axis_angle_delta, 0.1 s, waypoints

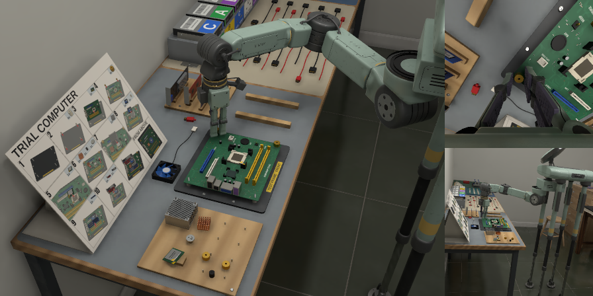R 703 32 37, 0 0 -100, -63 77 0, 22. Base. Camera 302 1089 936, 26 -71 -65, -94 -33 -1

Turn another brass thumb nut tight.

position: 0.0 0.0 0.1; rotation: -0.27 -0.06 -0.96 1.0; gripper: 0.0
base: 0.0 0.0 0.0
